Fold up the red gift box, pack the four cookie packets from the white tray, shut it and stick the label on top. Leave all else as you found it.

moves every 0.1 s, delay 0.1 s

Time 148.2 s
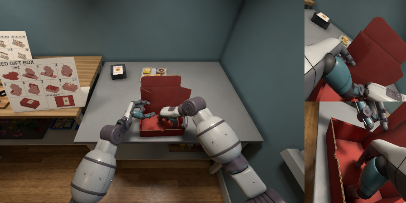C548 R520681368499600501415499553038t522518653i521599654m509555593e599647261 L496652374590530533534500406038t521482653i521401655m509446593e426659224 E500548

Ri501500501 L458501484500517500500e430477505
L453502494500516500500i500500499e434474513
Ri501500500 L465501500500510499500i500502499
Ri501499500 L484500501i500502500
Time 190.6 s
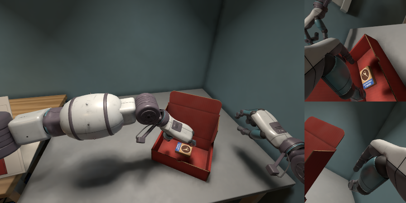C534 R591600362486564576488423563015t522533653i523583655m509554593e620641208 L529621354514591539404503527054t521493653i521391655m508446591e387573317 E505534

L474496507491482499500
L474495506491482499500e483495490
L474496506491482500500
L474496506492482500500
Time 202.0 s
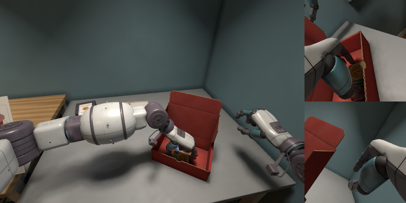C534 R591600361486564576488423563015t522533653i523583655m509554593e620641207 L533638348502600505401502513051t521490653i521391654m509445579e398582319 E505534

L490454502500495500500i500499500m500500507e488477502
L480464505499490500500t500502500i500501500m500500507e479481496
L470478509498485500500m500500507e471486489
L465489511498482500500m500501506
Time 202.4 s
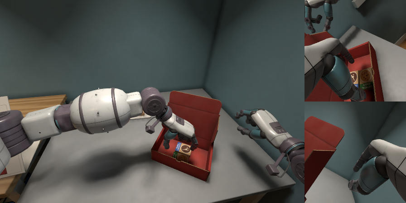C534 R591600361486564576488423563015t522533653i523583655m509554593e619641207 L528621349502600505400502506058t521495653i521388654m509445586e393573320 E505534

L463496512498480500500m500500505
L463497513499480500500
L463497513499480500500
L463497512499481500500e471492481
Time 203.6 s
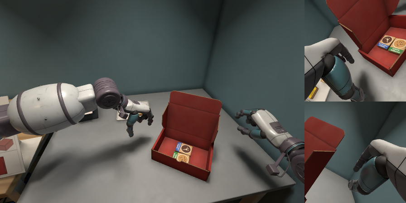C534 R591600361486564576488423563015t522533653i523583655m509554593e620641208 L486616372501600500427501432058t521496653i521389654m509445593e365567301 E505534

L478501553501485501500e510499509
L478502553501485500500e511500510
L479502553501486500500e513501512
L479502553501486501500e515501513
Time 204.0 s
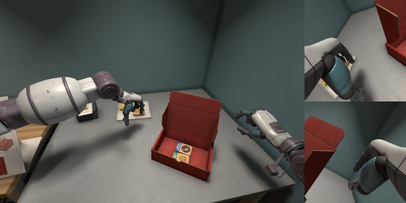C534 R591600362486564576488423563015t522533653i523583655m509554593e620641208 L476617393501600499443500418058t521496653i521389654m509445593e368566304 E505534

L479502553502485501500e517500514
L479501553502485500500e519499515
L479502553501485500500e521500516
L479502553501486501500e524499518
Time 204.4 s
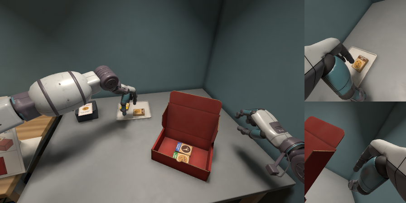C534 R591600362486564576488423563015t522533653i523583655m509554593e619641208 L467618414501600499462500408058t521496653i521389654m509445593e375566309 E505534

L479502553501486501500e526499518
L479503553502486501500e528498519
L480507552502486501500e531499519
L481513547501487501500
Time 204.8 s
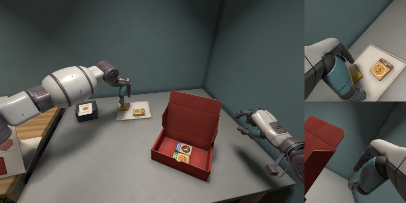C534 R591600362486564576488423563015t522533653i523583655m509554593e619641208 L458618436501600499481499402058t521496653i521389654m509445593e385566317 E505534

L487526534501490501500
L493536520502494501500
L498530508
hold
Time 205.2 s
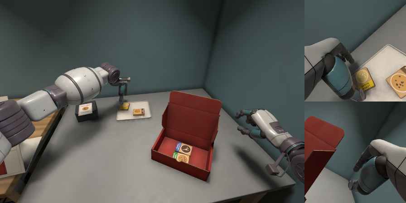C534 R591600361486564575488423563015t522533653i523583655m509554593e619641207 L452627450501600499495499400058t521496653i521389654m509445593e396568322 E505534

L500501500
hold
hold
hold
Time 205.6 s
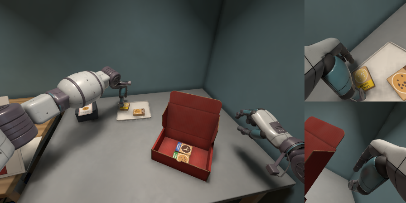C534 R591600362486564576488423563015t522533653i523583655m509554593e620641208 L452630451500600501495501400058t521496653i521389654m509445593e397570322 E505534

L501510500t500499500i500501500
L501519499
L501523499
L501519500e503505500
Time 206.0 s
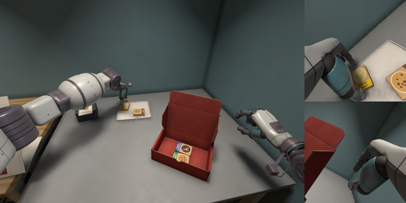C534 R591600362486564576488423563015t522533653i523583655m509554593e620641208 L452634451500600501495501400057t521495653i521389654m509445593e398572322 E505534

L501517500
L500515500
L500510500
hold
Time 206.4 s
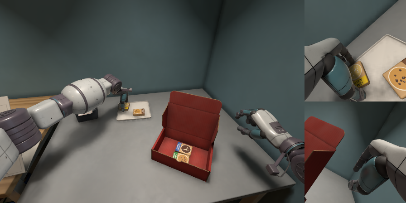C534 R591600362486564576488423563015t522533653i523583655m509554593e620641208 L452641451500600501495501400057t521495653i521389654m509445593e399574322 E505534

hold
hold
L499503500t500496500i500505500
Lt500494500i500506500
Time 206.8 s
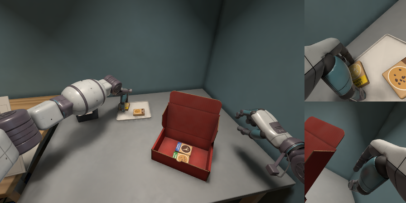C534 R591600362486564576488423563015t522533653i523583655m509554593e620641208 L452642451500600502495502400057t521495653i521390654m509445593e399575322 E505534

Lt500494500i500506500
Lt500495500i500506500
Lt500495500i500505500
Lt500498500i500503500
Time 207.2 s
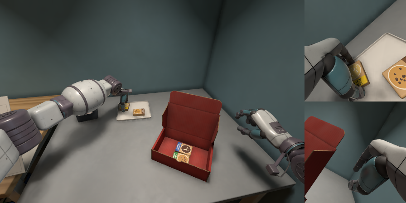C534 R591600361486564576488423563015t522533653i523583655m509554593e620641207 L452643451500600501495501400048t521489653i521396654m509445593e399575322 E505534

Lt500494500i501507500m500501498
Lt501489500i502511500m500501496
L500498500t501488500i502512500
L500495500t501486499i501513499m500500496
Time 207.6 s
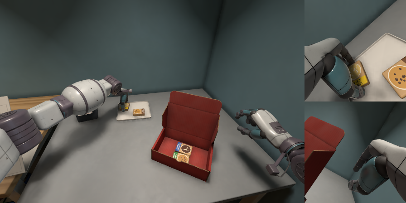C534 R591600361486564576488423563015t522533653i523583655m509554593e620641207 L452642451500600501495501400045t521488653i522398654m509446590e399575322 E505534

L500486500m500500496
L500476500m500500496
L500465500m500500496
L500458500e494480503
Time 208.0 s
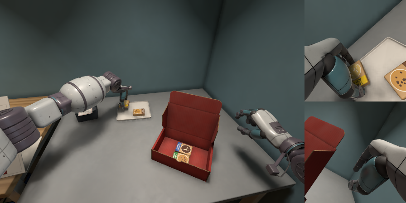C534 R591600361486564576488423563015t522533653i523583655m509554593e620641207 L452635451500600501495501400045t522487653i521398654m509446585e398573322 E505534

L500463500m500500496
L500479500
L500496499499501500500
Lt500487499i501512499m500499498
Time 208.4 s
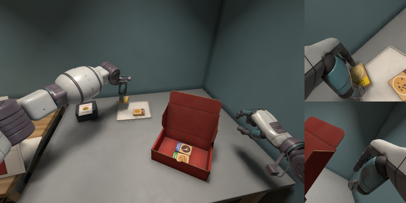C534 R591600362486564576488423563015t522533653i523583655m509554593e620641208 L452624451500600501495501400033t522480653i522406654m509446581e396567323 E505534

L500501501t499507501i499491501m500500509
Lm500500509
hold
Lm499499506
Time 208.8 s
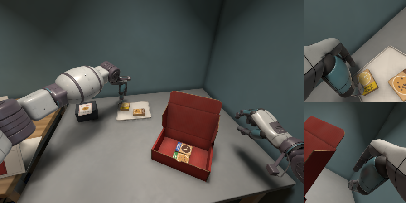C534 R591600361486564576488423563015t522533653i523583655m509554593e620641208 L452624451500600500495500400038t521482653i521401655m509446588e396567323 E505534

L500502500i500501500
L500506499500499500500t500504500i500497500m500500503
L500511499500498500500t500507500i500493500
L501514499500498500500t500508500i500492500
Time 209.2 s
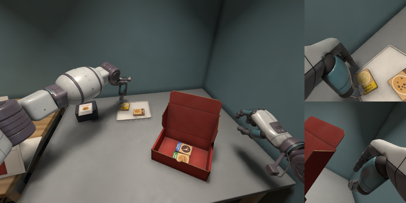C534 R591600362486564576488423563015t522533653i523583655m509554593e620641208 L452625451500600500495500400043t521486653i521399655m508446593e396567323 E505534

L501514499500498500500
L501514499
L500515498500498500500i500499500
L500515498
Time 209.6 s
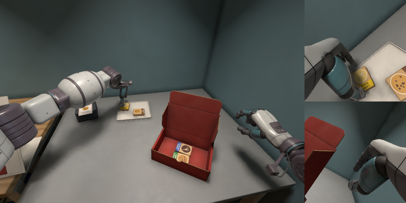C534 R591600361486564576488423563015t522533653i523583655m509554593e620641208 L453631450500600500498500400053t521492653i521392655m509446593e397570322 E505534

L501514499500498500500
L501513499
L501514499500499500500e502503500
L500513499
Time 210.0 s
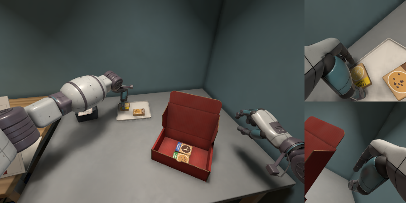C534 R591600361486564576488423563015t522533653i523583655m509554593e620641207 L453637450500600500500500400053t521493653i521392655m509446593e398573322 E505534

L500512500
L500513500
L500512500
hold
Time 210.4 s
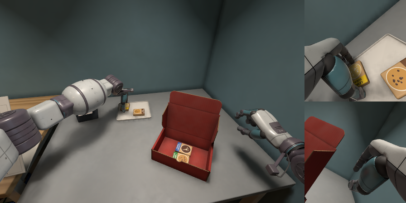C534 R591600362486564576488423563015t522533653i523583655m509554593e620641208 L453642450500600500500500400053t521493653i521391655m509446593e399574322 E505534

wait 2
L500500500
hold
Lt500497500i500504500
Lt500496500i500505500
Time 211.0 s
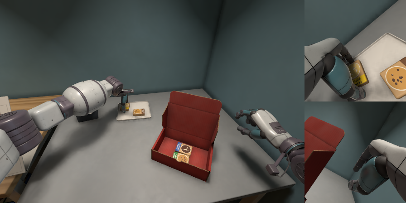C534 R591600362486564576488423563015t522533653i523583655m509554593e620641208 L453643450500600500500500400053t521493653i521391655m509446593e399575322 E505534

Lt500496500i500505500
Lt500496500i500505500
Lt500501500i500501500
Lt500495500i500505500m500500499
Lt500490500i501510500m500501496
Lt501485499i502514499
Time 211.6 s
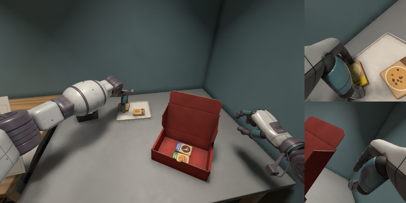C534 R591600362486564576488423563015t522533653i523583655m509554593e620641207 L453643450500600500500500400048t521490653i521397655m509446593e399575322 E505534

L500498500m500500496
L500495500t501485499i502515499m500500496
L500486500i501515499m500500496
L500475500m500500496
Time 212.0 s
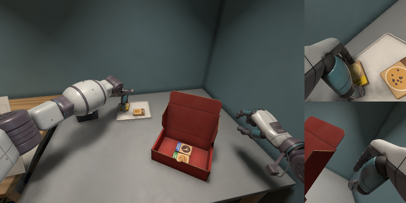C534 R591600362486564576488423563015t522533653i523583655m509554593e620641207 L453642450500600500500500400045t522488653i522398655m509446588e399575322 E505534

L500463500m500500496
L500454500e493478503
L500462500m500500496
L500479500
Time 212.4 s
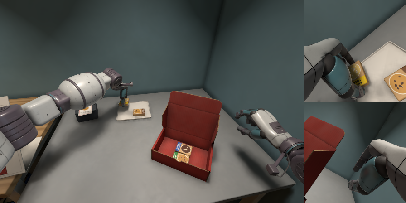C534 R591600362486564576488423563015t522533653i523583655m509554593e620641207 L453629450500600501500501400045t522488653i521398654m509446583e396569322 E505534

hold
Lm500498498
hold
L501497497
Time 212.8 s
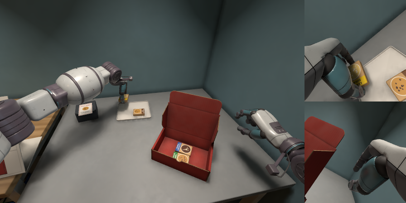C534 R591600361486564576488423563015t522533653i523583655m509554593e620641207 L453624450500600500500500400045t522488653i521398654m509445579e396567322 E505534

L506485485500501500500
L511476472500502500500
L517480458500503500500e472494486
L520492449500503500500e472498485
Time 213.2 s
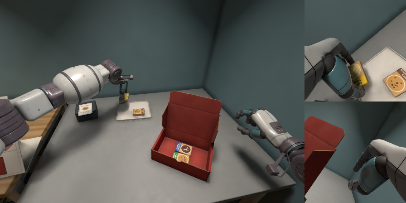C534 R591600361486564576488423563015t522533653i523583655m509554593e620641207 L455619444500600501499501400046t522488653i521398654m509444578e391565320 E505534

L522499445499504500500e473502483
L522500446499504500500e478503485
L522500446498504500500e481502486
L523500446498504500500e484502488
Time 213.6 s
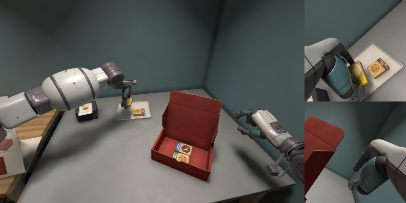C534 R591600361486564576488423563015t522533653i523583655m509554593e620641207 L464616423500600502494502400046t522488653i521398654m509444578e380566314 E505534

L523500445498504500500e485502489
L523500445499504500500e487503490
L523499446499504500500e489502491
L522500446498504500500e492502493
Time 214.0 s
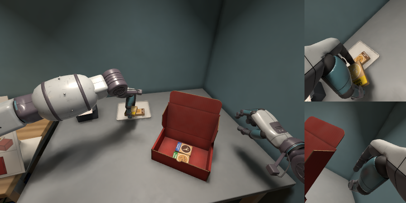C534 R591600361486564576488423563015t522533653i523583655m509554593e620641207 L473616402500600502489502401046t522488653i521398654m509444578e374566309 E505534

L522500445498504500500e494502494
L523500445499504500500e496503496
L524499446499504500500e499504498
L526501447498504500500e504505502
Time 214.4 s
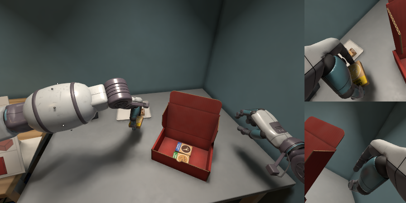C534 R591600362486564576488423563015t522533653i523583655m509554593e620641208 L482615380500600502483502401046t522488653i521398654m509444578e371568306 E505534

L532500453498504499500e512506507
L539501459498505499500e520508513
L547501466499506499500e529509519
L552501472499506498500e536510523
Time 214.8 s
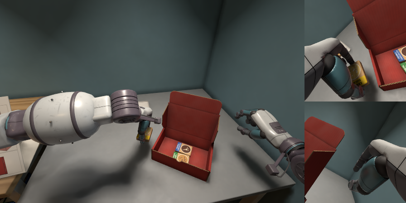C534 R591600362486564576488423563015t522533653i523583655m509554593e620641208 L495616361501600501478501403046t522488653i521398654m509444578e375571309 E505534

L554501476498506498500e540509524
L553501477498506498500e541510522
L553500477499506497500e543510519
L553500476499506497500e544511518
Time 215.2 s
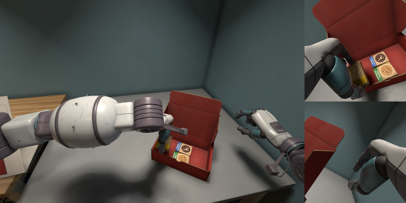C534 R591600361486564576488423563015t522533653i523583655m509554593e619641208 L516616350503600499470500405046t522488653i521398654m509444578e390574318 E505534

L553500477499506497500e545510516
L552502481499506498500e545509515
L549504495499505498500e542506512
L543509511500503498500e536506509
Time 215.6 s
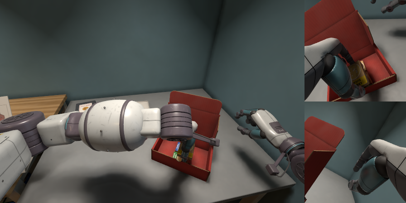C534 R591600362486564576488423563015t522533653i523583655m509554593e619641208 L538616341507600497462500408046t522488653i521398654m509444578e409578325 E505534

L532517523
L521527525500501499500
L511535517
L505539506e502519493
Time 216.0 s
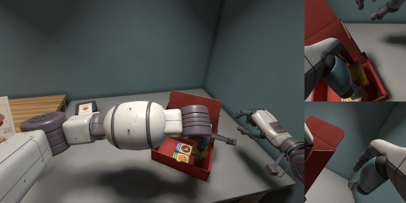C534 R591600361486564575488423563015t522533653i523583655m509554593e619641208 L552623347507600496459499409046t522488653i521398654m509444578e421581327 E505534

L502540500e499519492
L501537499e499518492
L501528499e500515493
L500519499e500510495
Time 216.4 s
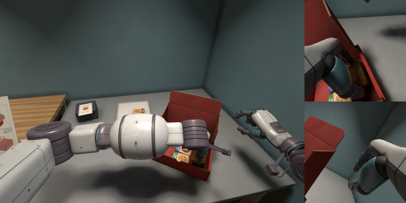C534 R591600361486564576488423563015t522533653i523583655m509554593e620641208 L554638349508600496459500409046t522488653i521398654m509444578e422589325 E505534

L500508500
hold
hold
hold
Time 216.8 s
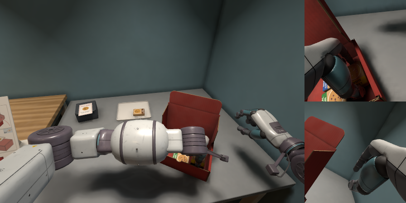C534 R591600362486564576488423563015t522533653i523583655m509554593e620641208 L554643349508600496459500409046t522488653i521398654m509444578e422592323 E505534

Lt500490500i501510500
Lt500497500i500503500
L500499500t500501500i500499500
L500496500
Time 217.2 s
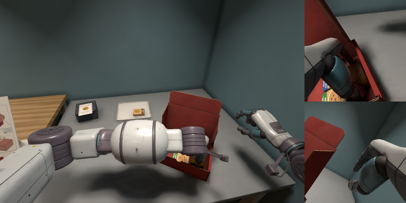C534 R591600362486564576488423563015t522533653i523583655m509554593e620641207 L554643349508600496459500409047t522488653i521398655m509444578e422592323 E505534

L499488501t500501500
L498479501i500499500
L496465501t500503500i500497500e498483507
L495455499t500507500i500492500m500501505e497476510
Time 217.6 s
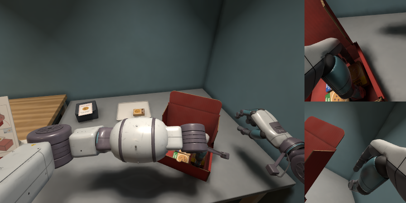C534 R591600362486564576488423563015t522533653i523583655m509554593e620641207 L554639349508600496459500409049t521490653i521396655m509444578e422590324 E505534

L491452493t500506500m500501507e494474509
L486458483t500502500i500497500m500500507e489479505
L475470477500502501500m500500508e478485499
L464482477501505501500m500500507e465490493
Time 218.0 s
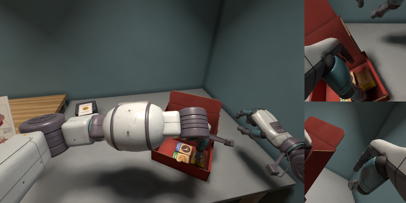C534 R591600361486564576488423563015t522533653i523583655m509554593e619641207 L550621346509600497459501409058t521496653i521389655m509445585e418581327 E505534

L455493492501509502500m500501505e451490487
L450497510500512502500m500500503e443487482
L448499522500514502500e440485478
L447501524501515502500m500500501e443483476
